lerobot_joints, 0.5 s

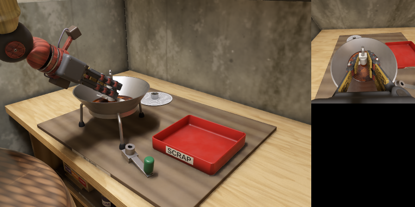R joints -28 -7 68 101 -119 44 -19, 560 87 144, 76 -29 -58, -36 -93 0, 25. Torso joints 261. Camera -39 -300 405, 84 35 -40, 38 -93 -2
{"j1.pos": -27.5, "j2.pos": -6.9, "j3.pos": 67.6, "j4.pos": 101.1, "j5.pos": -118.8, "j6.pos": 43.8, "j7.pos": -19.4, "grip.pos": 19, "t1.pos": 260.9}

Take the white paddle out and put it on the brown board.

{"j1.pos": -27.7, "j2.pos": -11.6, "j3.pos": 60.7, "j4.pos": 107.0, "j5.pos": -113.1, "j6.pos": 41.4, "j7.pos": -27.0, "grip.pos": 11, "t1.pos": 260.9}
